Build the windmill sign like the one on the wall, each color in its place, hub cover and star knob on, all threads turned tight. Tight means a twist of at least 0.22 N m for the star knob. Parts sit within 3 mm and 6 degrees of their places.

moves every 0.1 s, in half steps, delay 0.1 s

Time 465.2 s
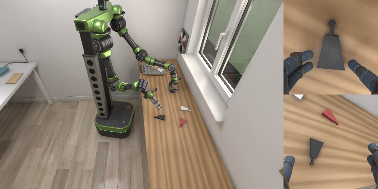C542 R536734474561571465513447416126t500425646i512574647m488574647e442721526 L588766561500600500537500407061t500540646i512462647m488461647e504697616

L499512503t500495500i500505500m500505500
Lt500495500i500505500m500505500
Lt500495500i500505500m500505500
Lt500495500i500505500m500505500
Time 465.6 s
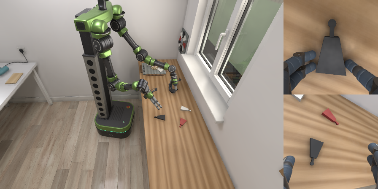C542 R536734474561571465513447416126t500425646i512574647m488574647e442721526 L588769562500600500538500407049t500533646i512466647m488467647e505696616

Lt500499500i500505500m500499500
Li500505500m500500499
Lt500501500i500506500
hold
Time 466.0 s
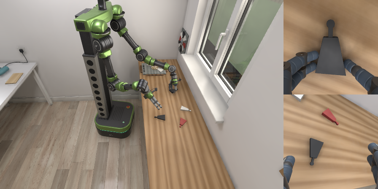C542 R536734474561571465513447416126t500425646i512574647m488574647e442721526 L588769562500600500537500407046t500532646i512470647m488467646e505696616

Li500506500m500500501
Li500506500
hold
Li500506500
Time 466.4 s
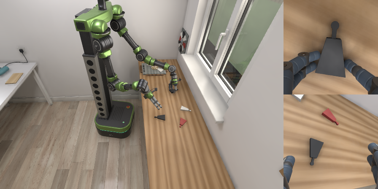C542 R536734474561571465513447416126t500425646i512574647m488574647e442721526 L588768562500600500538500407045t500533646i512474647m488467647e505696616

Li500506500
L496500501t500498499i500502499m500502499
L496498501t500494499i500504499m500504499
L496490501t500491498i500506498m500507499
